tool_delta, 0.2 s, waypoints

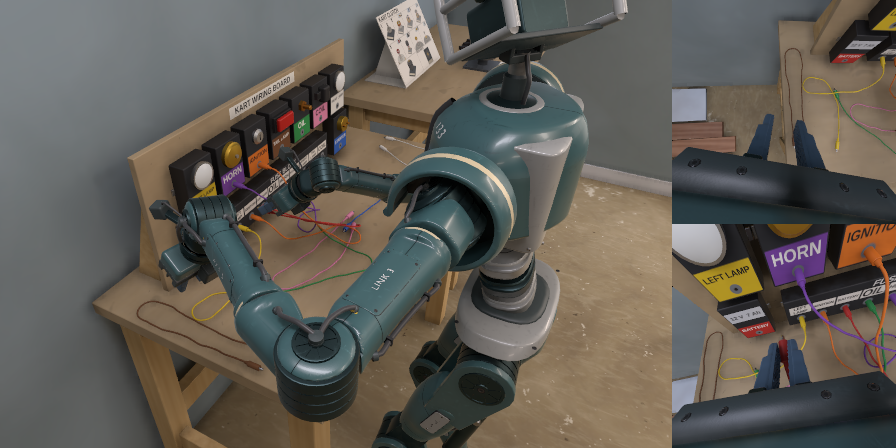R -168 690 1010, -68 64 36, 49 2 87, 12. L -258 608 670, -36 87 34, 69 0 73, 28. Base. Camera 882, 0 59 81, 100 1 0

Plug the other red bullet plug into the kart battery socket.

R500500500499500501489 L500500500500500499500 B500518500
